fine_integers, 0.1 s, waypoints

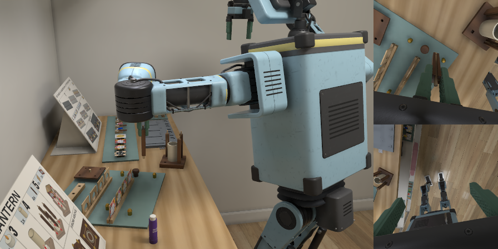R 417 -113 491, 0 0 -100, 0 -100 0, 110. L 353 411 175, 1 1 -100, -39 -92 -1, 13. Base. Camera -634 963 578, 76 -57 -31, -60 -80 1
41693,-11312,49091,31416,-14,45,11000,35271,41084,17500,-30702,6284,-74,1299,0,0,0

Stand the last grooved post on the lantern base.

41706,-11310,49149,31404,-34,299,11000,37034,34265,16765,-29779,9767,-77,0,-44,12,6
